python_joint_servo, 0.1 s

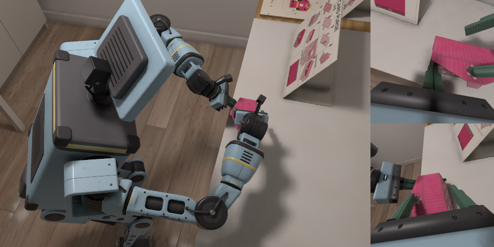R joints 107 24 -70 82 -86 55 -19, 627 18 881, 19 74 -65, 94 -32 -10, 88. L joints 114 37 -91 113 -142 65 67, 603 94 824, 68 -22 -70, -33 -94 -3, 1. Torso joints 308. Base. Camera 322 -755 2050, 4 56 -83, 98 -19 -8
right.servo_j([1.874, 0.427, -1.217, 1.439, -1.502, 0.961, -0.335])
right.gripper.move(0.088)
left.servo_j([1.983, 0.648, -1.590, 1.968, -2.474, 1.142, 1.168])
left.gripper.move(0.001)
torso.move(0.308)
base.move(0.000, 0.000, 0.000)

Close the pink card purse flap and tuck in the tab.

right.servo_j([1.838, 0.430, -1.227, 1.439, -1.516, 0.936, -0.354])
left.servo_j([1.983, 0.647, -1.589, 1.966, -2.473, 1.143, 1.168])
left.gripper.move(0.000)
